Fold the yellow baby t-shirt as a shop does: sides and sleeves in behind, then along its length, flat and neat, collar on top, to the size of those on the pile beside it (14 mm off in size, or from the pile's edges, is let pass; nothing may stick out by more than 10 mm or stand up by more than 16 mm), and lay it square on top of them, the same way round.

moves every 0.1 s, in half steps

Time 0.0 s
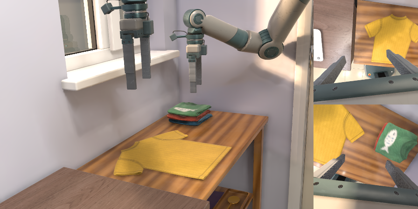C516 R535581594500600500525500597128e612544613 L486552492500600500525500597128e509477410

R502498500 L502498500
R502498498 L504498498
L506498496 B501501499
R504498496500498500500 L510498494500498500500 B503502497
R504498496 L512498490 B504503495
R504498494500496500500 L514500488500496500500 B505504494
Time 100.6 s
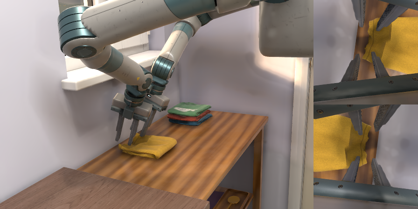C516 R475616569459591509422461550037e544508621 L464616548472591530593534483036e457512459

R490502508502502506497 L488500508504498506497
R492500506 L490502506502498504497
R494500504 L494502504
R496500502502500502500 L496500502
hold
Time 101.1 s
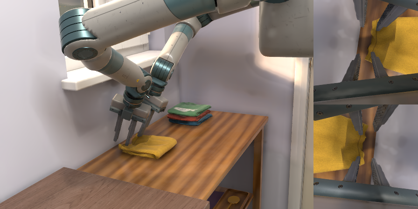C516 R473616570457590510424458550034e544509621 L462617550470590531592536484033e457513459

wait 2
L502498500
hold
R502496500 L502496500
R502494500 L502494498
R502490500e494488498 L504490498
R504488498 L504488496
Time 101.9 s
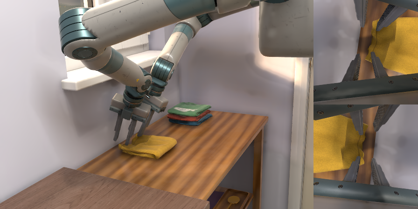C516 R473616571457590510424458549034e544509621 L462616550470590531592536484033e457513459

R506486496498500498500 L506486496500502500500
R510486494 L508486496
R512484494498500496500 L510484494498502498500
R514482492 L514484492496502496500
R516482490498498496497 L516482490496504496497
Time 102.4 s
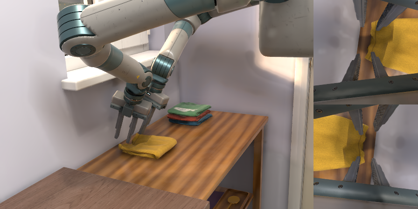C516 R475613570458590509423459550034e544506621 L463614549471590531592535483033e457511459

R520482487496498494500 L520484489496504496500
R528484483494498492496 L528484485494506494497
R537484479494498488500 L537484481492508490500
R545484475492498486495 L545484477490510488495
R549484471490498484500 L551484473488510486500
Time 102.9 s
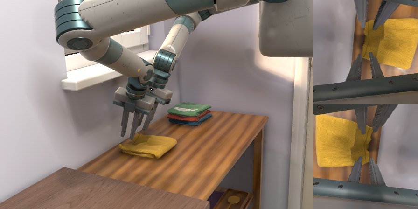C516 R480610566464593506420466550022e544502623 L469611546477593528593530477022e455507458

R553486469491498482495 L555486470486512486495
R555488470489498482500e498480502 L555488470486512484500
R553492471491496482496 L553490471488514484496
R551494473491496482500 L549494473488514486500
R545498475490498484497 L547498475490514486497
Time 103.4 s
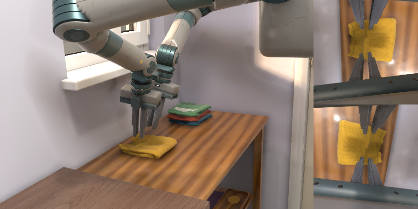C516 R491608561476597498416480550013e545499624 L480609540489597522593517467013e455503458

R543500477492498486500 L543500477490512488500
R539504479492498486500 L539502479492512488500
R537506479492498486500 L537504481492512490500
R533508481492498488497 L533508481492512490497
R530508483494498490500 L530510483494510490500
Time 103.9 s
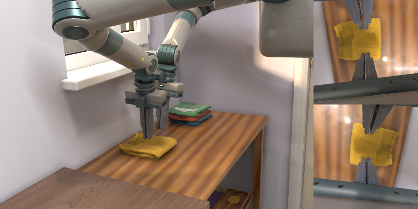C516 R498609557485599493414490550004e545499624 L487609536498599517591509459004e454501459

R528508485494498490495 L528510485494510492495e502492516
R524508487496498490500 L526510487496510492500e501478524
R520508489496498492500 L522508491496510494500e501464534
R518508491496500494500 L518508491496508494500e503462538
R514506492 L512504492e503468532
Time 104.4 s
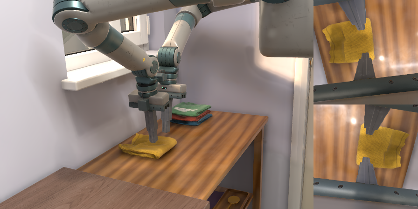C516 R502611554491599489413498549000e545500624 L492612534505599513588502452000e455497463

R510504496498500498500
hold
hold
hold
R500502498 L500502500
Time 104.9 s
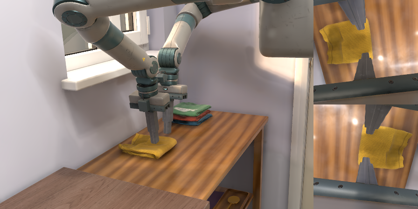C516 R504612553493599488413500549000e545501624 L493612533507599512587500451000e455495465

R500504500 L500506500
R500508500 L500510500e502502508
R500510500 L500512500e504500514
R500512500 L500512500
R500514500 L500512502
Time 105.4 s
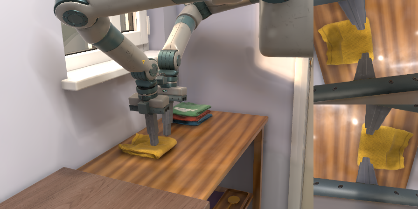C516 R503614553493599488413500549000e545502623 L492614533507599512587500451000e455495467

R500516500 L500514500
R500516500 L500516500
R500516500 L500516498
R502516500 L500518498e504510510
R502518498 L502516498
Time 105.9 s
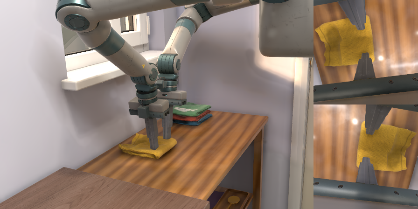C516 R503618554493599488413500549000e545505623 L492618533507599512587500451000e456497468

R504518498e494510492 L502516498
R504516498 L504514500
R504512498 L504512498
R506506496 L506508498
R508504494 L506504496
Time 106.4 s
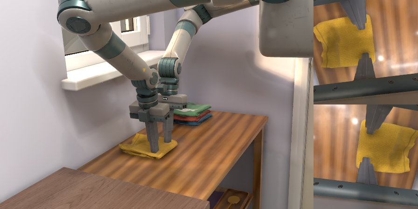C516 R504621553493599488413500549000e544506622 L492621533507599512587500451000e456499469

R508500494 L508500496
R508500494 L510500494
R508500494 L510500494
R510500494 L510500492
R510500494 L510500492
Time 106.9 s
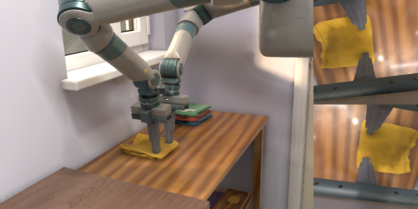C516 R505621552493599488413499549000e545507622 L494621533507599512587500451000e456500468

R512498494 L512498492
R512498492 L512498494
R512498492 L512498494
R510500494 L512500494
R510500494 L510500494
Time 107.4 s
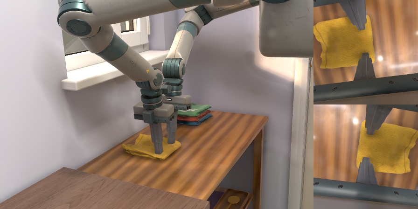C516 R507621551493599488413499549000e545508622 L496621531507599512587500451000e456500468

R510500494 L508498494
L506498494
R506498496
hold
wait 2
R502490500 L504496498
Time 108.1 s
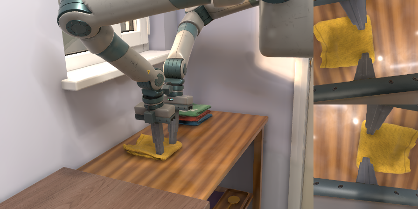C516 R508621551493599488413499549000e545508622 L497621531507599512587500451000e456501468

R504480500500502500500 L504492498
R506472498500504500500 L502486498
R508472498500506500500 L502484500
R510474498500508498500 L502482500
R510476500500508498500 L502482500
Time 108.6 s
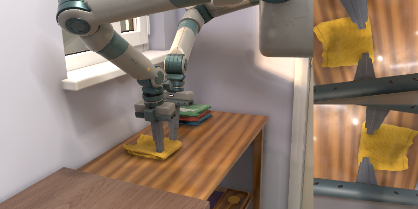C516 R509617551493599488414500552000e546506623 L497619531507599512587500451000e456499467

R512478498500510498500 L502482498
R514480498500512500500 L502482498
R518482499500516500500 L502482498
R522484499500520500500 L502484498
R526484499502524500500 L504486498
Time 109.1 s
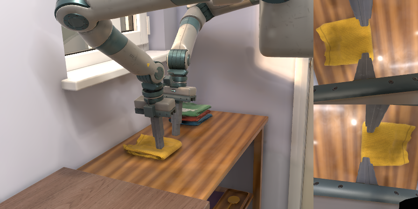C516 R512613551492599489420500560000e548505625 L497616530507599512587500451000e455497467

R530486499502528502500 L504490498500500500510
R534486501504532502500e514508510 L504492498500500500506
R536486501504534504500 L504494498
R536486501504536504500 L506494500498500500506
R538488501504538506500 L506494500498500500508
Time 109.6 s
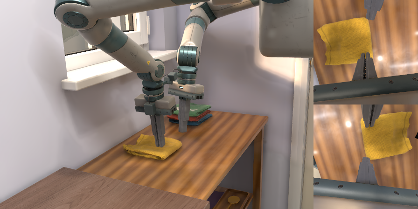C516 R518610551488599493435497576000e551507627 L497614530507599512587500451005e455496467

R538490499504540506500 L506494500
R536490499504540508500 L506494500500500502504
R534492497504540508500 L506494500
R532492497504540510500 L508496500498500502500
R528494495504538510500 L508496500
